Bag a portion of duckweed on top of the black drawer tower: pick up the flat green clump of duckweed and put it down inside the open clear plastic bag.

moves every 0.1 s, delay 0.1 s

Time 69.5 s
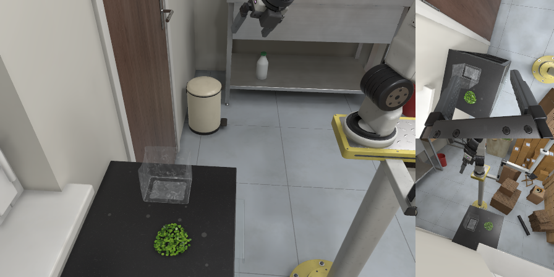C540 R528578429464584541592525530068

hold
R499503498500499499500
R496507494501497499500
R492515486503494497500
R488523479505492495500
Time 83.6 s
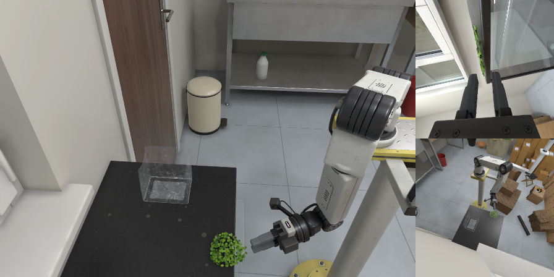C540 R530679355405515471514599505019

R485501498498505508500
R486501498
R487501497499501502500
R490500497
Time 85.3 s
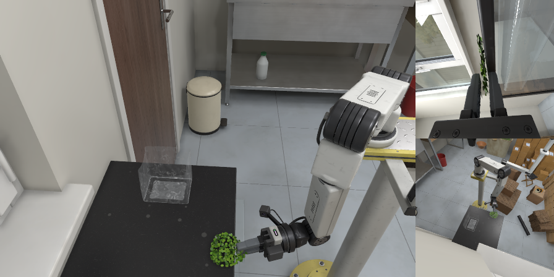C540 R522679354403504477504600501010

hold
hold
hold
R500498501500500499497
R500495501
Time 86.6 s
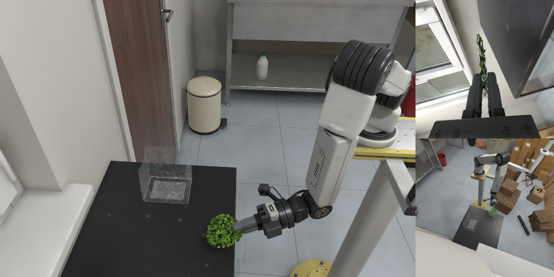C540 R519664359405523477524597499008

R486466522496501483500
R485463524496500483500
R484463525498499484500
R482466526499500485500
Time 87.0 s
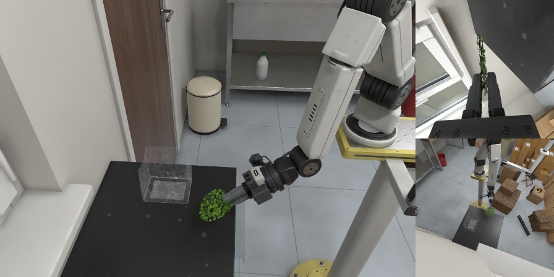C540 R514649368414545476548588494008

R478472525500501484500
R474479524500502483500
R472486524502502483500
R470491524503503482500
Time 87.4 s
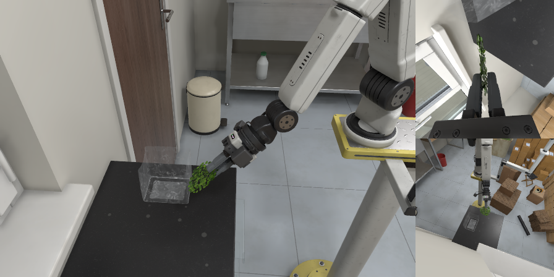C540 R505637379426563476566575492008

R469494523504504482500
R469495522505505482500
R470496522507505483500
R470496522509504483500
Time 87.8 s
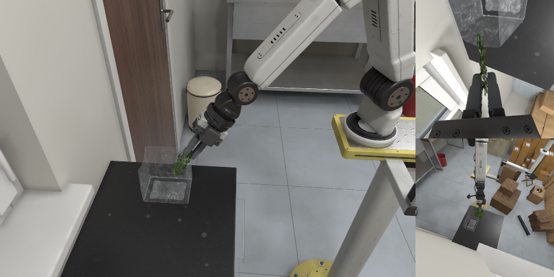C540 R492634388444581483583556492008

R472497520509504484500
R475497517508505487500
R481497513507504490500
R487498509506503493500
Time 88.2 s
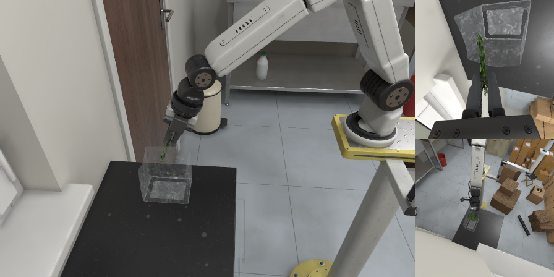C540 R480632397463593497592537492008

R493499505504502496500
R497500502
hold
hold
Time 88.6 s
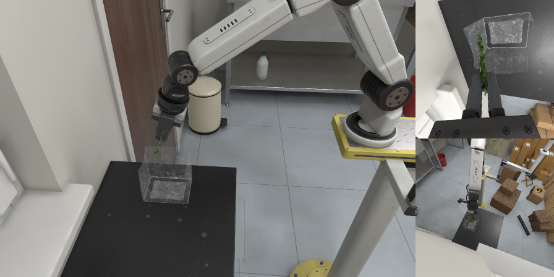C540 R477632399469595503595531491008

R500504499
R500509499
R500518500
R499526500
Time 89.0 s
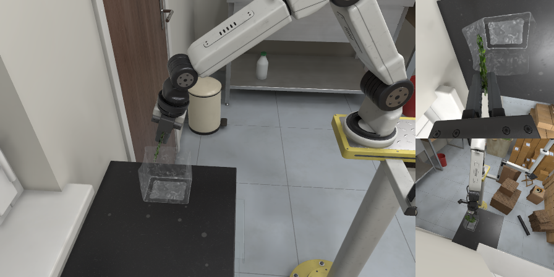C540 R476634399469595503595531491008

R499533500
R500537500500500499500
R500538500
R499537501500500500500
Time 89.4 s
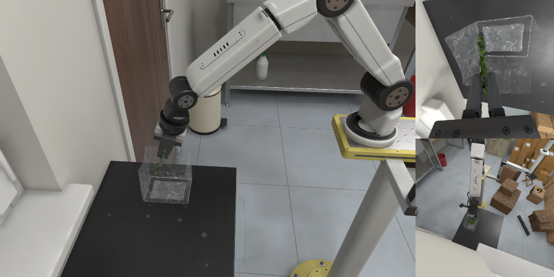C540 R476648399470595503595530491008

R499533501
R500528500
R500521500
R500516500
